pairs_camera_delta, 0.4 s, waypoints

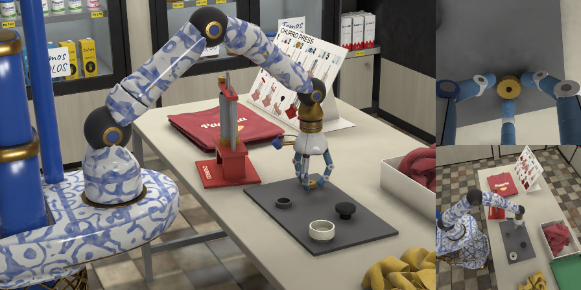R 246 97 1931, 3 93 38, 41 -36 84, 38, tips 0 -27 146, 23 13 146, -23 13 147. Camera 851, -4 -93 -37

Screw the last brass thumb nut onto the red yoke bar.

grip=-12 thumb thumb_x=+0 thumb_y=+6 thumb_z=+0 index index_x=-6 index_y=-3 index_z=+0 middle middle_x=+6 middle_y=-4 middle_z=+0
